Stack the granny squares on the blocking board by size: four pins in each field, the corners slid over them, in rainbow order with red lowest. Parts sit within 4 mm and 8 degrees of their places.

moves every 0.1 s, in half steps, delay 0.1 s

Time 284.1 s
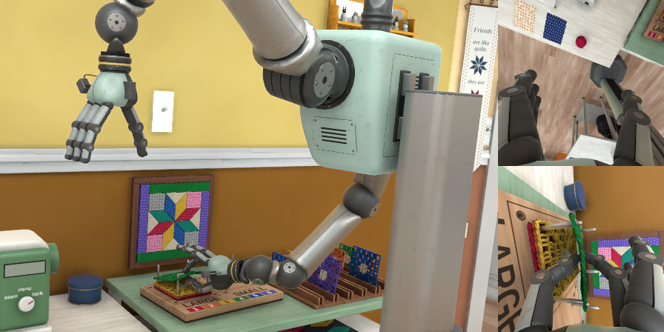C508 R465638661417532545479407529004t500489645i523578645m500510647r477578645e582574660 L437538535501600499562500578126t500576645i523426647m500426647r477426647e478446477

R501504504476500480500m500501500
R504504499476500480500t500494500i500502499m500505500r500502499
R509504492478498482500t500492500i500513493m500507500r500513493e512486531
R516500482482498484500t500493500i500516491m500505500r500518489
R524498476487500487500t500496500i500516490r500519488
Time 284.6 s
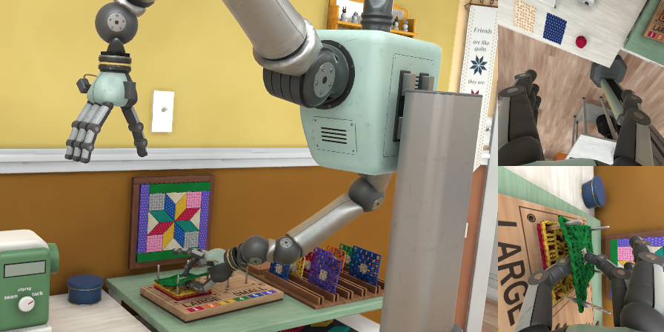C508 R466640661424555536464419547014t500484645i523584642m500515647r477584642e586570668 L437538535501600499562500578126t500576645i523426647m500426647r477426647e478446477

R534500465i500513491r500513491
R535500464497500500500i500509493r500508493
R522500477i500506495
R509500492i500503497r500502498
R500498500i500502498r500504496
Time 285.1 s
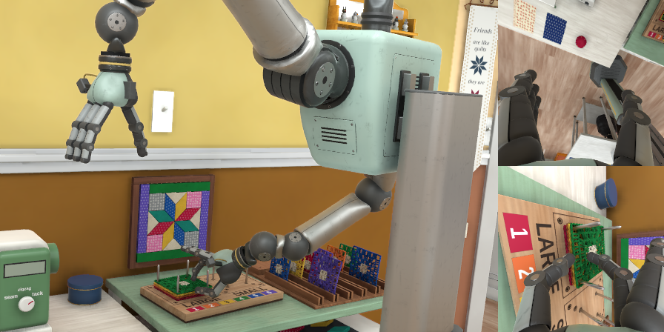C508 R473640653427559533460423550018t500481645i523601631m500517647r477598633e590571667 L437538535501600499562500578126t500576645i523426647m500426647r477426647e478446477

Rr500504496
hold
hold
R506488501502498499500
R507476502500494497500
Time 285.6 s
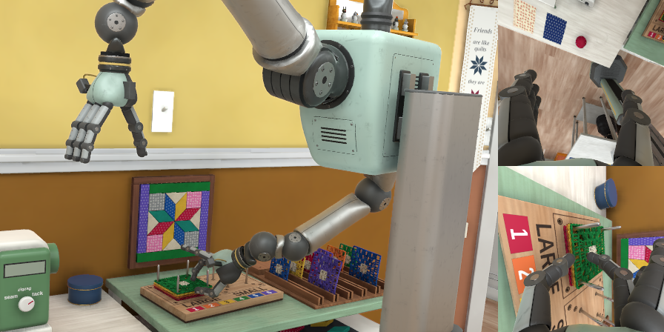C508 R473639653427560533460423550018t500481645i523602629m500517647r477598633e590571667 L437538535501600499562500578126t500576645i523426647m500426647r477426647e478446477

R516464510499488493500r500504496e521474545
R532456520498482488500
R559464535497478484500
R582474544496474483500r500507494
R594480550496474483500
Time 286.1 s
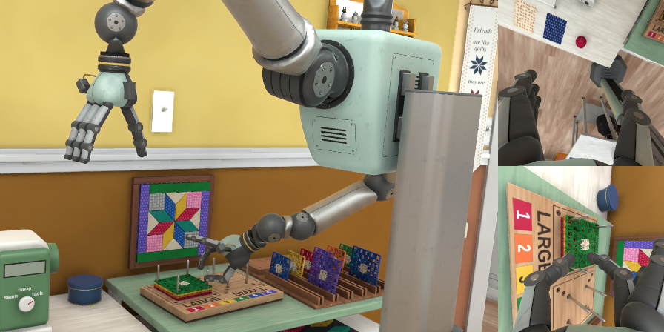C508 R482631658429567522445428544018t500481645i523602629m500517647r477598633e604560683 L437538535501600499562500578126t500576645i523426647m500426647r477426647e478446477

R600480553496472483500r500504496e577416569
R601480555496472483500e567408564
R602480556498472481500
R600482553496472480500r500503497
R599482556496472480500r500504496
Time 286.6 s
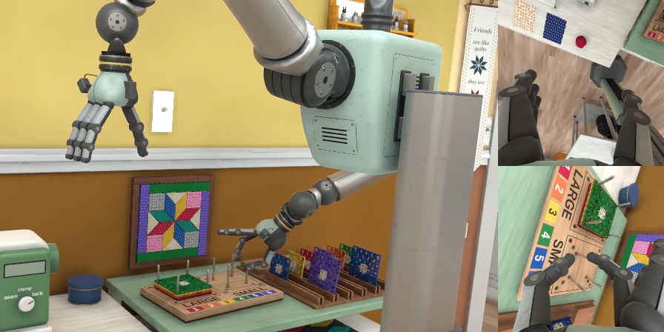C508 R509626672438578503425440527018t500481645i523602629m500517647r477599633e623537698 L437538535501600499562500578126t500576645i523426647m500426647r477426647e478446477

R600482553496472480500r500504496
R600480553495472481500r500504496
R600480553496472483500r500504496
R597482553498472481500r500504496
R595480554498472481500
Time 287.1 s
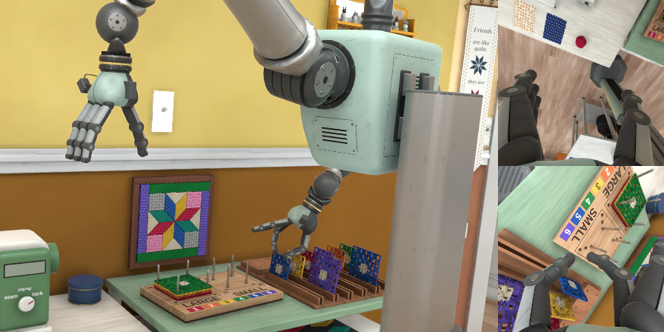C508 R536621687454588487411454507018t500481645i523602629m500517647r477599633e635517701 L437538535501600499562500578126t500576645i523426647m500426647r477426647e478446477

R597480553498472481500
R597482550496472480500
R596482551496472480500r500504496
R597480553498474481500
R596480551498474481500
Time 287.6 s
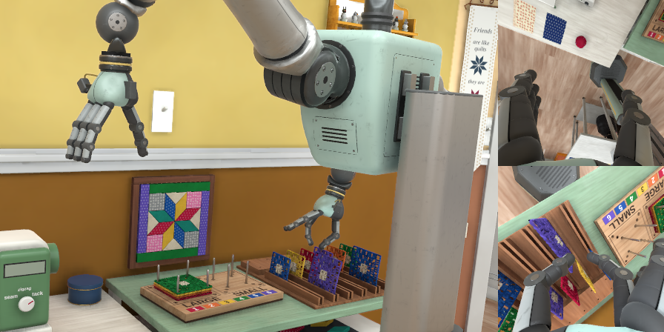C508 R562616701475594475406471483018t500481645i523602629m500517647r477598633e640506700 L437538535501600499562500578126t500576645i523426647m500426647r477426647e478446477

R597482550498472481500
R596482549498472481500r500504496
R594482550498472481500
R589486546498474481500
R574500538498474481500
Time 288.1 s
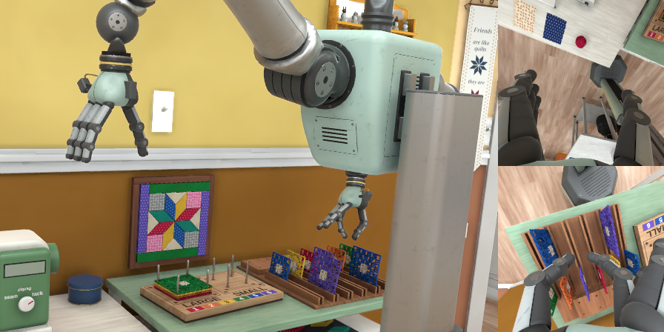C508 R589612716498595470410485459018t500481645i523602629m500517647r477598633e640504700 L437538535501600499562500578126t500576645i523426647m500426647r477426647e478446477

R555518527499476483500r500504496
R531534516499480486500
R513540507500484490500r500506494e466530512
R503528500502490493500
R502514499502496496500
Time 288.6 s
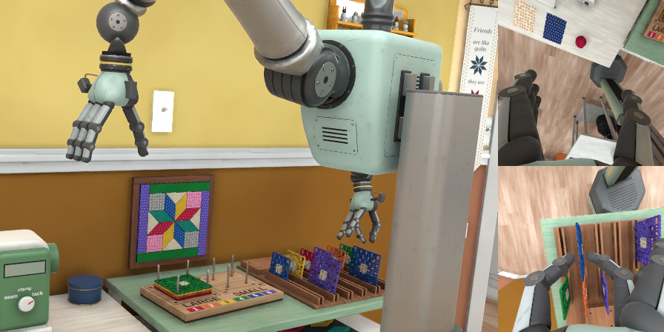C508 R600619721516594469418495443018t500481645i523602629m500517647r477598633e633511703 L437538536501600499562500578126t500576645i523426647m500426647r477426647e478446477

Rr500504496
hold
hold
hold
hold
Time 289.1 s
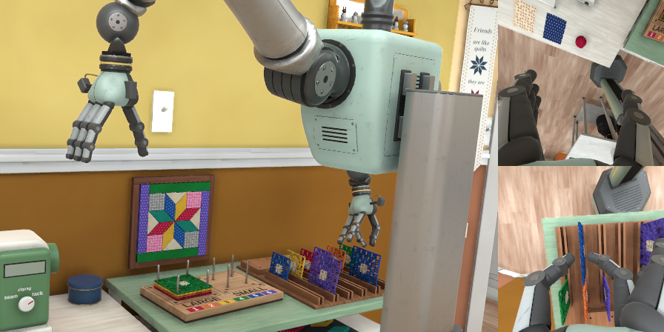C508 R600620721517594470418496442018t500481645i523602629m500517647r477598633e633511703 L437538535501600499562500578126t500576645i523426647m500426647r477426647e478446477

Rr500504496
hold
R497498497
hold
Rr500504496
R500500497
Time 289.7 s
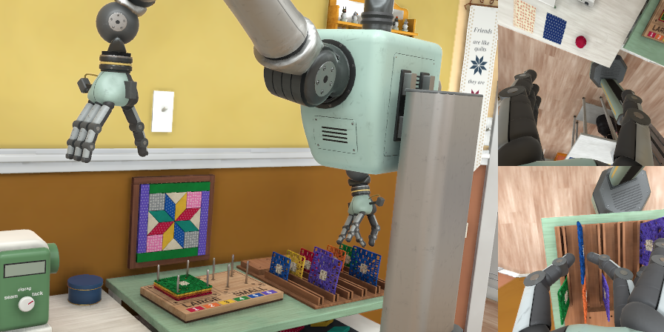C508 R599620721517594470418496442018t500481645i523602629m500517647r477598633e633511703 L437538536501600499562500578126t500576645i523426647m500426647r477426647e478446477

hold
hold
R502506499r500504496
R502518499
R500532497
R500542497
